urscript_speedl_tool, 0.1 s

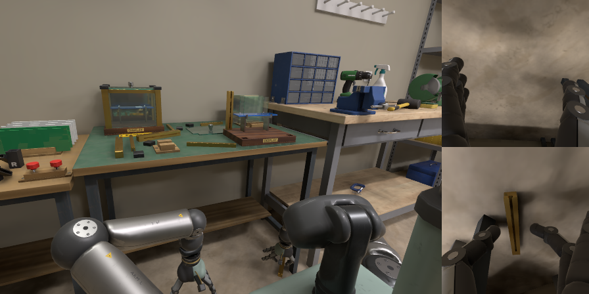R 361 936 963, 6 97 25, -93 -4 37, 39, tips 0 -30 144, 23 95 135, 0 27 146, -23 100 131. L -78 706 573, 0 100 0, -91 0 -41, 126, tips 0 76 145, 23 -74 147, 0 -74 147, -23 -74 147. Base. Camera 1027, 1 29 96, 100 -3 0

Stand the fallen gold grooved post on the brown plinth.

speedl(in_tool([0.002, -0.001, 0.016, 0.00, 0.00, 0.00]), a=5) # right
rq_move(174) # right
set_thumb([0.000, 0.000, 0.000]) # right
set_index([0.000, 0.000, 0.000]) # right
set_middle([0.000, 0.000, 0.000]) # right
set_ring([0.000, 0.000, 0.000]) # right
speedl(in_tool([0.000, 0.000, 0.000, 0.00, 0.00, 0.00]), a=5) # left
rq_move(0) # left
set_thumb([0.000, 0.000, 0.000]) # left
set_index([0.000, 0.000, 0.000]) # left
set_middle([0.000, 0.000, 0.000]) # left
set_ring([0.000, 0.000, 0.000]) # left
set_base([0.000, 0.000, 0.00])
